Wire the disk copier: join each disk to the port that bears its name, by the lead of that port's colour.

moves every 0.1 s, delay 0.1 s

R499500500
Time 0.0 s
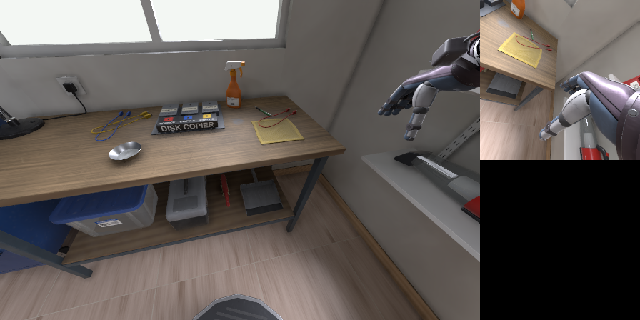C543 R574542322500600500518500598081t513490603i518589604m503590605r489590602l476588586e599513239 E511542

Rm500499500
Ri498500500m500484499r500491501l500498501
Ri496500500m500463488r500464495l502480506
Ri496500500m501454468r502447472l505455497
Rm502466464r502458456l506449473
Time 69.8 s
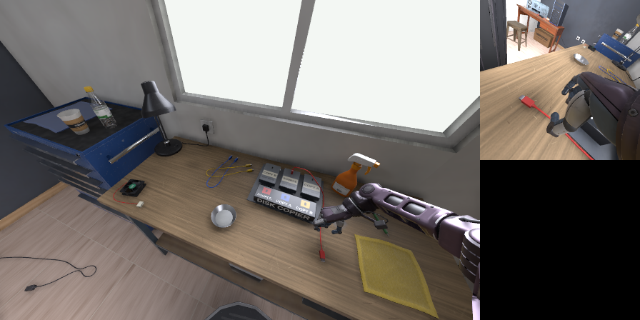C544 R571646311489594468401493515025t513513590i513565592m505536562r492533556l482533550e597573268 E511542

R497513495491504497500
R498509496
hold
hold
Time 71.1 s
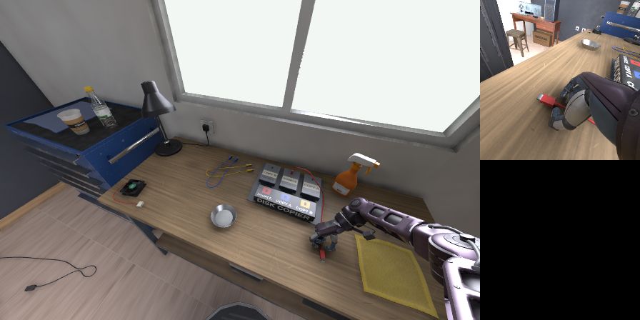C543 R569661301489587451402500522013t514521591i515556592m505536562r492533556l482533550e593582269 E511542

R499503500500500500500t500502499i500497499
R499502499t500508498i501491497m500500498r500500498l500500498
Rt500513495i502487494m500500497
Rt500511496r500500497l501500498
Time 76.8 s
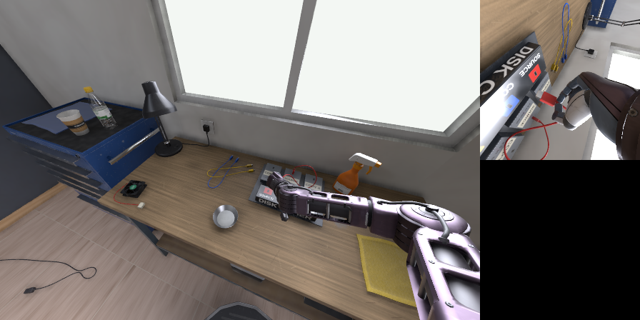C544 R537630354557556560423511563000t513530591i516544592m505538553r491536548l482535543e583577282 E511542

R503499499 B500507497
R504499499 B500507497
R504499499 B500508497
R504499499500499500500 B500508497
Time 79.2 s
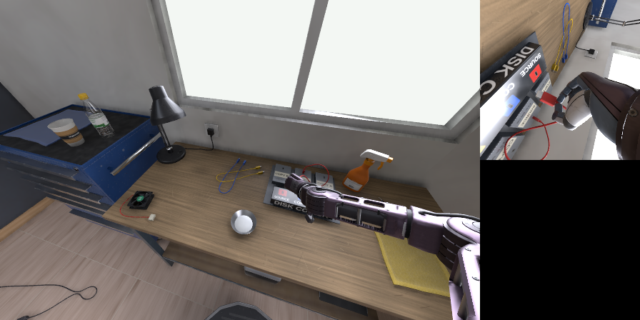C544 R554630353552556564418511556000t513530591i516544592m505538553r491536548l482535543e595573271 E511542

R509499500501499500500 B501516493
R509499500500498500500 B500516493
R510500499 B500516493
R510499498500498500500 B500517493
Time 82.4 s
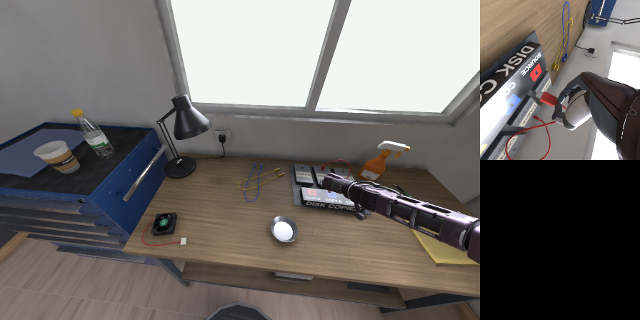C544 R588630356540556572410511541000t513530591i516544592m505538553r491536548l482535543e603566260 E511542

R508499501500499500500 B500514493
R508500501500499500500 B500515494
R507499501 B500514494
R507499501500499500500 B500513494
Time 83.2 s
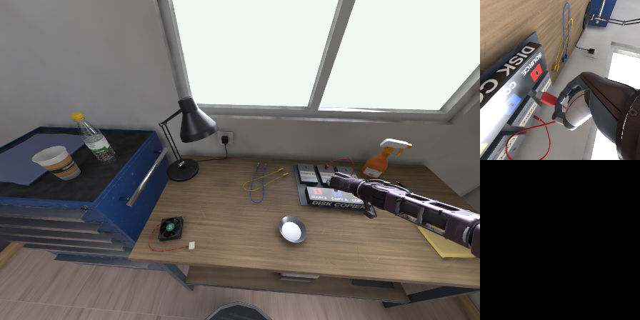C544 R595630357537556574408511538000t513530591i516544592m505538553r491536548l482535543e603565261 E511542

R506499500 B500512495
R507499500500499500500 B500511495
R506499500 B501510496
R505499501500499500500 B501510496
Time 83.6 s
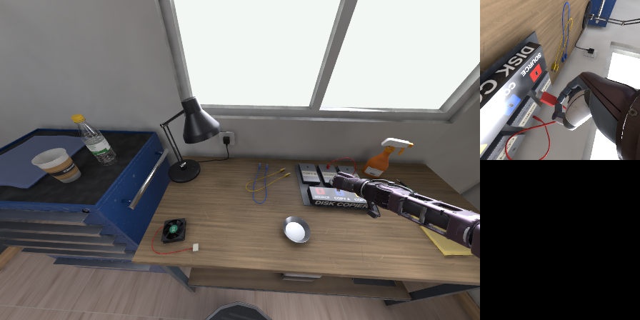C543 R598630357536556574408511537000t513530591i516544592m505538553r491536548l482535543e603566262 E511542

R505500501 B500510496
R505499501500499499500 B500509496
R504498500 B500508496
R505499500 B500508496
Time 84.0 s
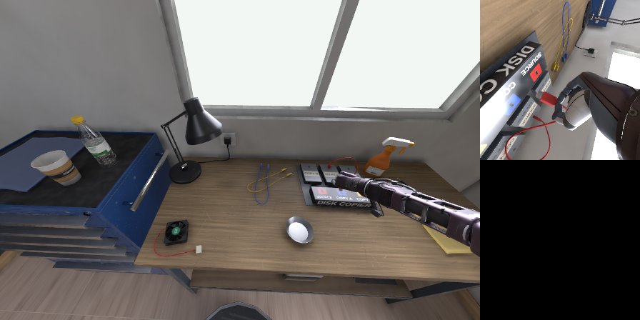C543 R600630358535556575407511535000t513530591i516544592m505538553r491536548l482535543e602566262 E511542

R504500500500499500500 B500508497
R503499500 B500507497
R503499501 B500507497
R503499500 B500506498
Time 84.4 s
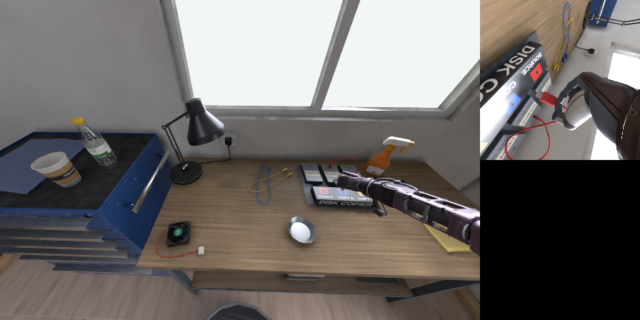C544 R602630358535556575407511534000t513530591i516544592m505538553r491536548l482535543e602566263 E511542

R502499500 B500506498
R501499500500499500500 B500505498
R501499500 B500505498
R501499500 B500504498
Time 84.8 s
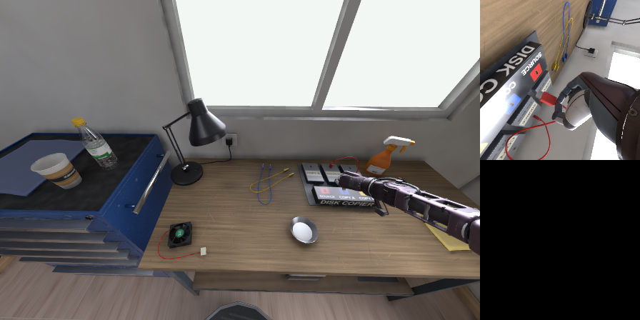C544 R603630359534556575407511534000t513530591i516544592m505538553r491536548l482535543e602566263 E511542

R502499500 B500503498
B500502499
R501499499 B500502499
B500502499
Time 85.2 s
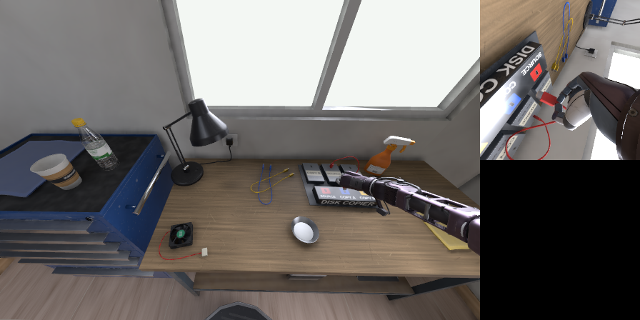C544 R604630359534556575406511534000t513530591i516544592m505538553r491536548l482535543e602566263 E511542

hold
R499499500
hold
hold
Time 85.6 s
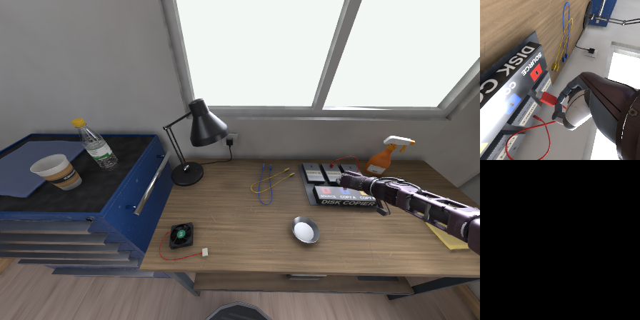C544 R604630359534556575406511534000t513530591i516544592m505538553r491536548l482535543e602567264 E511542

R499499499
hold
hold
R491498499503502501500
R484498499506505502500
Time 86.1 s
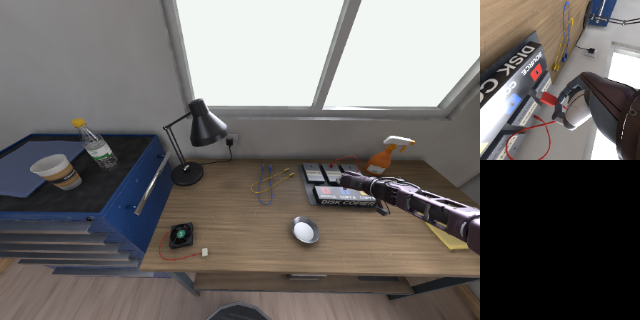C544 R604630359534555576407510535000t513530591i516544592m505538553r491536548l482535543e602567263 E511542

R482498500509509503500
R487498500511512503500
R490498500512513502500t502507497i501494497
R493498500512514501500t502508496i501493496r500501499
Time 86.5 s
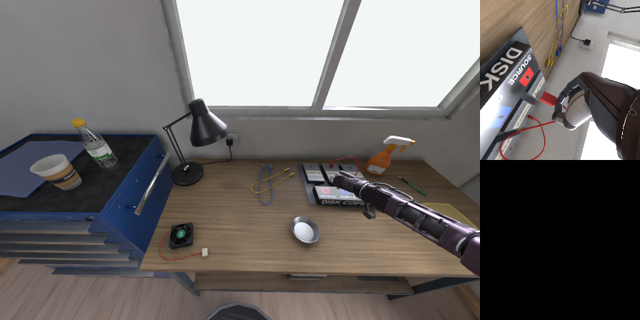C544 R598629359543547577412501548000t513530591i516544592m505538553r491536548l482535543e603578255 E511542

R494498500512514501500t502509495i502492495
R494498501513516501500t502510495i502491494
R493499501514519500500t502511494
R493500501513523499500i502490493
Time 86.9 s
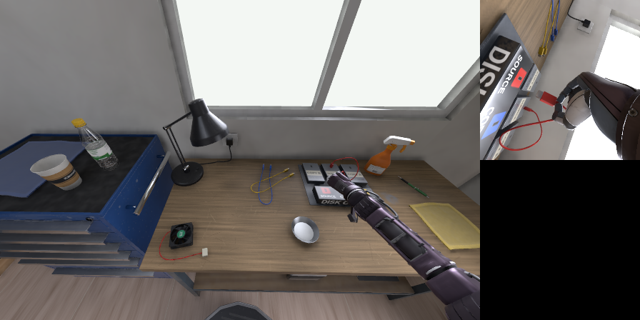C543 R596629360559535573424491565000t513531591i516543592m505538553r491536547l482535543e594601248 E511542

R492501501511525498500e441558500
R491502502507527498500
R491502503503527499500
R491503504499527501500
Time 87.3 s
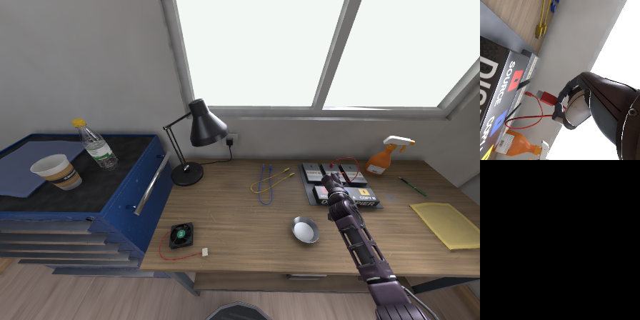C543 R595630360581528551451485586000t514531591i516543592m505538553r491536547l482535543e572619251 E511542

R492502504496526503500
R492503505493525505500e465499532
R493503505491523507500e479489535
R495504505491522508500e489483535
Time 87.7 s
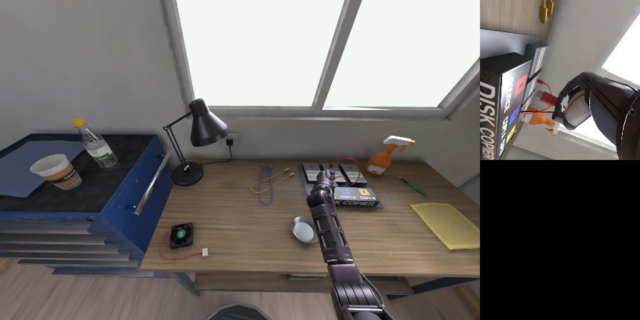C544 R593632360591536519483492598000t514531591i516543592m505538553r491536547l482535543e558620262 E511542

R497504504491520509500e494480533
R498507503493516508500e494483527
R498511501496509505500
R499512500498504502500t502508496i501493496
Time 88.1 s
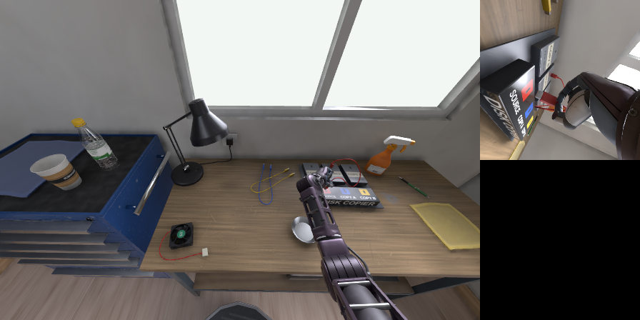C544 R593636360589546495505501600000t514531591i516543592m505538553r491536547l482535543e555614272 E511542

Rt501506497i500495497
hold
R498499500
hold
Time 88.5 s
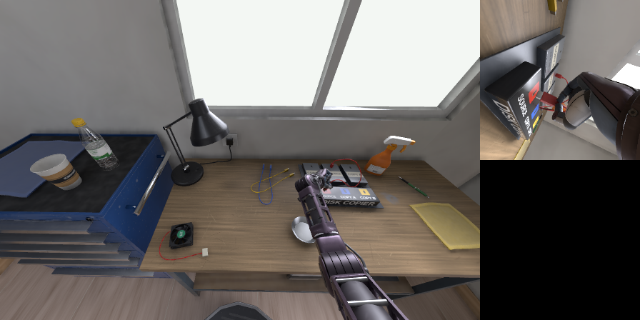C544 R593638360588546493506502600000t513531591i516544592m505538553r491536547l482535543e554613273 E511542

hold
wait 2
R502501499504502500500
R505502500507504500500
R506503500509505499500
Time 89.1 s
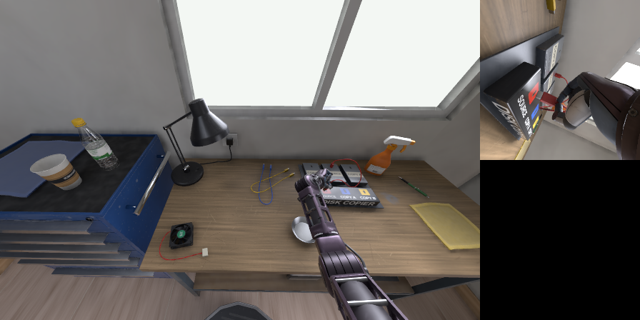C544 R594638360588547493509497600000t513531591i516544592m505538553r491536547l482535543e554613273 E511542

R506502500509505499500
R504503500506504499500
R502504500503502500500
R498503500502501500500
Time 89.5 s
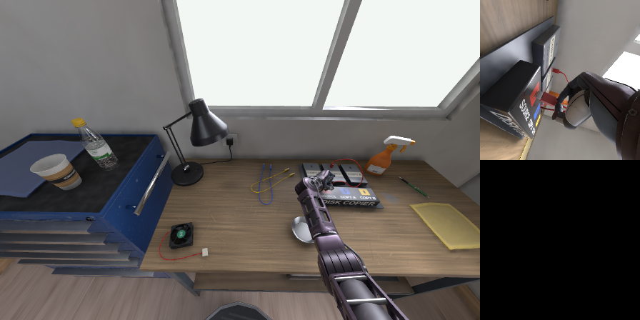C544 R596640360588547493514489598000t513531591i516544592m505538553r491536547l482535543e554613274 E511542

R496503500
R492501500
R490501500
R492501500t502507497i501494497
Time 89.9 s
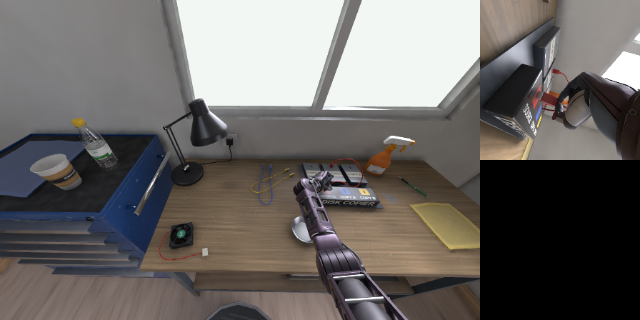C543 R594640361588547493515487598000t513531591i516544592m505538553r491536547l482535543e553613274 E511542

Rt503508496i502493496
Rt503509495i502492495
Rt503510495i500491494
R498504499499500500500t502511494i499490493
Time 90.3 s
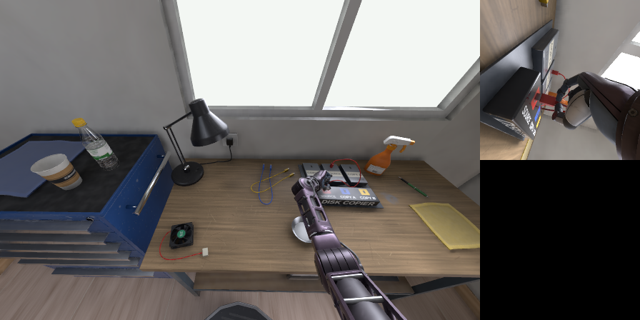C543 R593640361588547493515487598000t512531591i517544592m505538553r491536547l482535543e552613275 E511542

Ri501489493
Rt503511494
hold
R499502500
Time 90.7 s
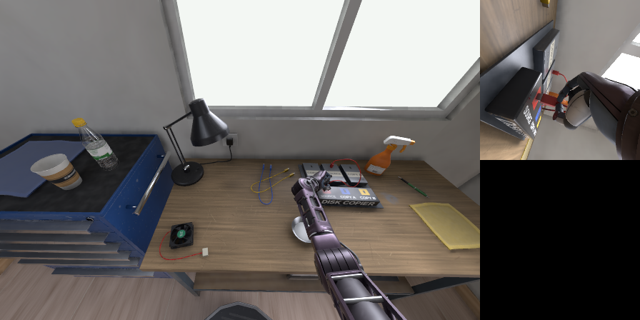C543 R593640361588547493515487598000t512531590i517544592m505538553r491536547l482535543e552613275 E511542

R499500500
R499496499
R499492499
R499489499t503510495i501492495
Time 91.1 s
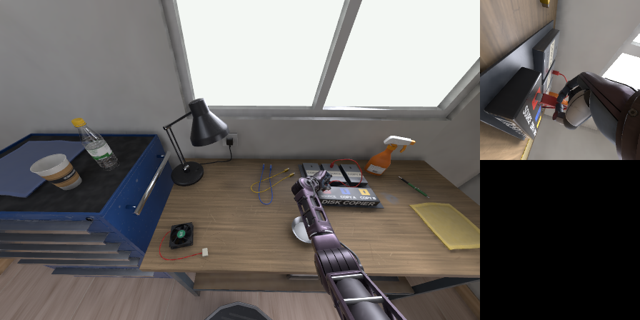C544 R593639361588547493514488598000t513531590i517543591m505538553r491536547l482535543e552613274 E511542

R498491499t502507497i500494497
Rt502506498i500495498
R499498500i501495497
Rt503506497
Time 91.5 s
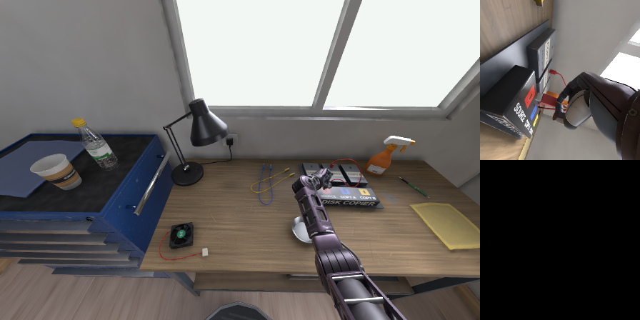C544 R593637361588547493515488598000t512531591i516543592m505538553r491536547l482535543e553613274 E511542

hold
hold
hold
R499499499
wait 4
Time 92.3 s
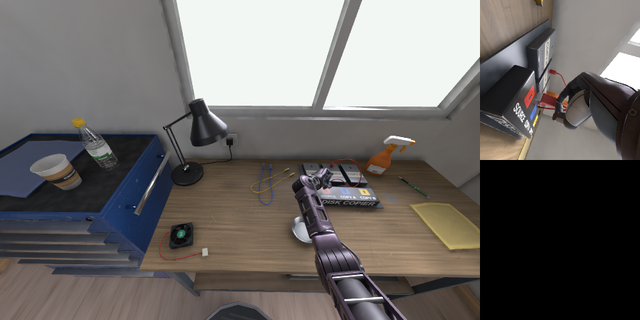C544 R593637361588547493515488598000t512530591i516543592m505538553r491536547l482535543e553613274 E511542

R499499499
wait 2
R499498499
Re501504499
R499498499e502509499
Re502514500
Re502516500
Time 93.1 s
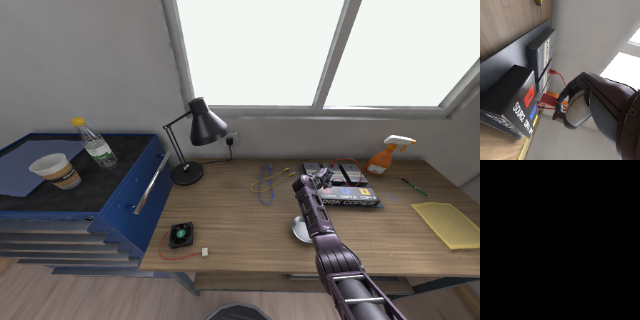C544 R593635361588547493514488598000t512530591i516543592m505538553r491536547l482535543e553614274 E511542

Re502518501
Re503518501
Re503518502
Re502515502
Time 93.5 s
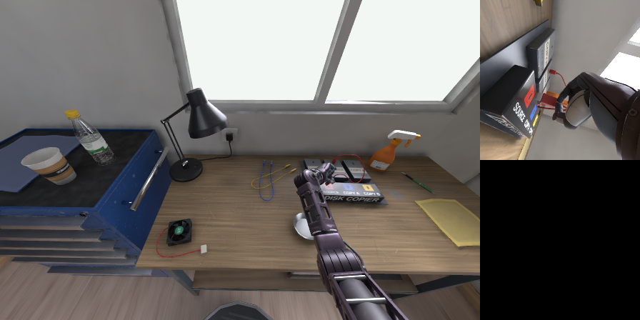C544 R593627361588547493514488598000t512530591i516543592m505538553r491536547l482535543e554613274 E511542

R499500499e501512502
Re501508501
hold
hold
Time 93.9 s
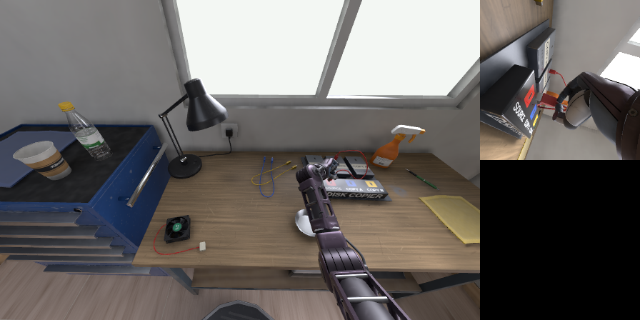C544 R593622361588547493515488598000t512530591i516543592m505538553r491536547l482535543e555612275 E511542

hold
hold
R500500500501502497500
R500501500502503494500
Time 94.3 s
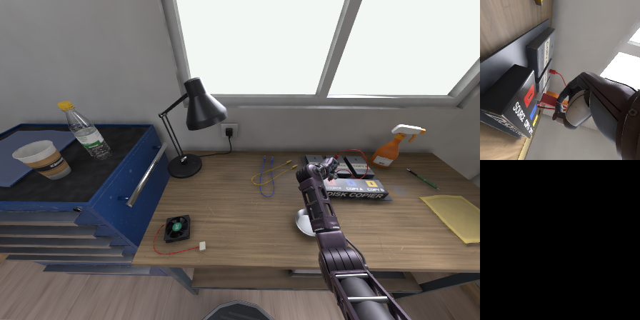C544 R593622361588546493515488598000t512530591i516543592m505538553r491536547l482535543e554612275 E511542

R501501499503505491500
R502502499503506489500
R502501499503506489500
R501501499503506490500
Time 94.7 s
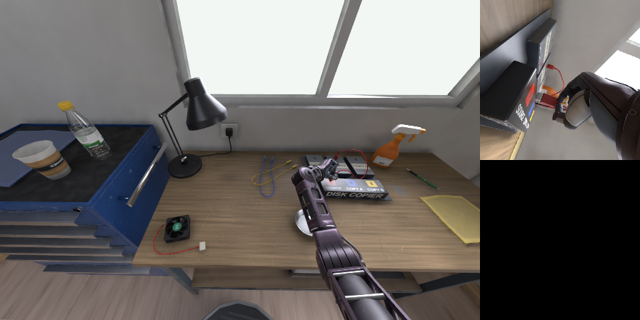C544 R595623361593534487520481596000t512530591i516543592m505538553r491536547l482535543e553611276 E511542

R500501499502505492500
R500500499501503495500
R500499500501501497500
hold
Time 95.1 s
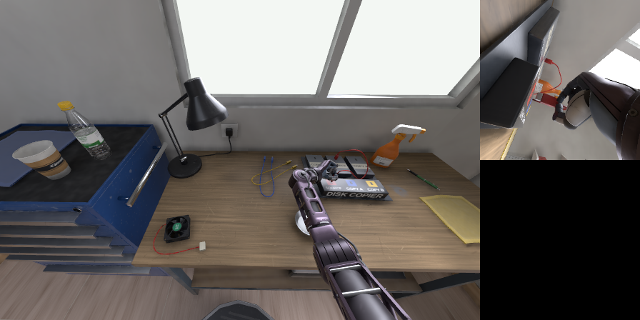C544 R595623360595527483523477595000t512530591i516543592m505538553r491536547l482535543e552609278 E511542

hold
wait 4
R499502499
R499505499
R498506499
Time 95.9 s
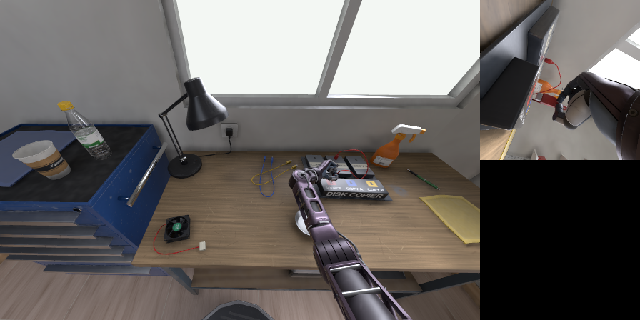C544 R595624360595527483523477595000t512530591i516543592m505538553r491536547l482535543e552609278 E511542

R498505499
R497504499
R496502499
R495502498t503507496i501494496
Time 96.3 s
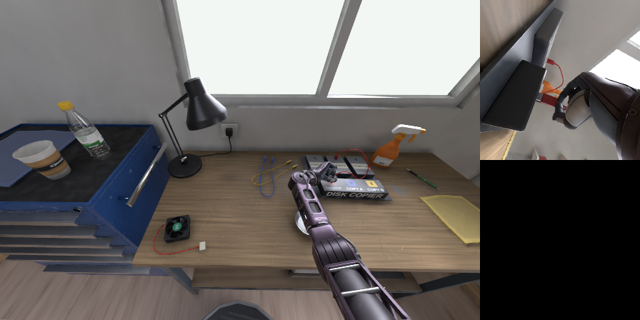C543 R595625360595526483523477595000t512530591i516544592m505538553r491536547l482535543e551609279 E511542

R496502498t503509496i502493496
R496502498t503510495i502492495
R496502499i501490494
Rt502511494i499489493
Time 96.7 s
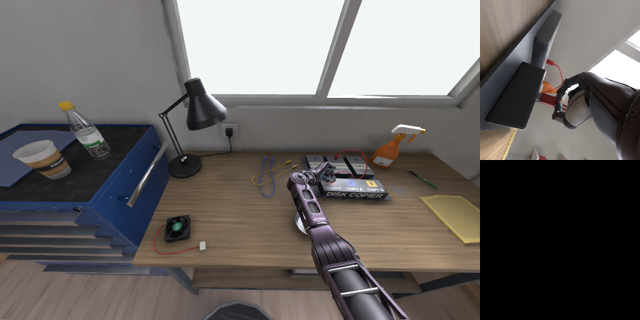C543 R594626360595527484523477595000t513531591i517544592m505538553r491536547l482535543e551610278 E511542

R498501499i502489493
hold
Rt504511494
hold
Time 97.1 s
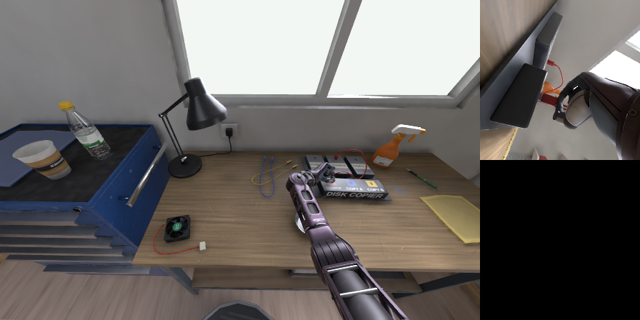C543 R593626360595527484523477595000t512531591i516544592m505538553r491536547l482535543e551610278 E511542

hold
R499503500
R500505501
R500507501
R499509500
R499508500
